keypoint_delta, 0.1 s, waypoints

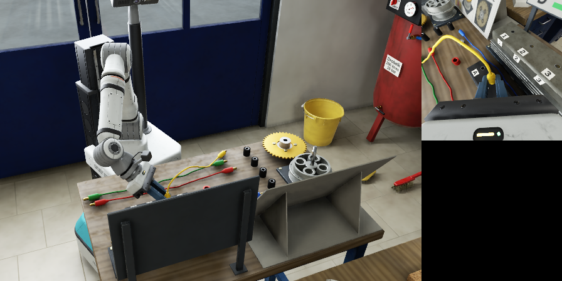R -112 950 1003, 73 67 -11, -14 -1 -99, 15. Base. Camera 1030, 2 59 81, 100 -3 0

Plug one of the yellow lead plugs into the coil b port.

R502519499496502486501503516 B500500500
